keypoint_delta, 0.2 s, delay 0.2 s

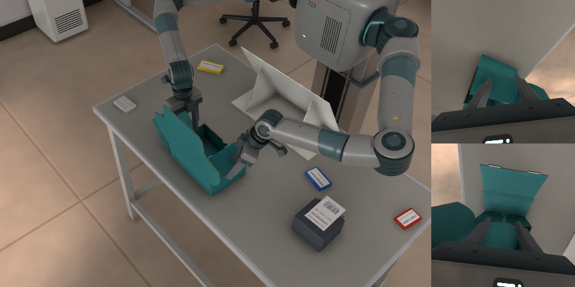R -99 1201 1131, 4 100 -9, 77 3 63, 71. L 62 1172 942, -39 91 12, -26 1 -97, 64. Base. Camera 1285, 0 75 67, 100 -1 0

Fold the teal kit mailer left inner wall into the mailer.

R498517500499502502506499508 L485526505524517525495479534 B500500500
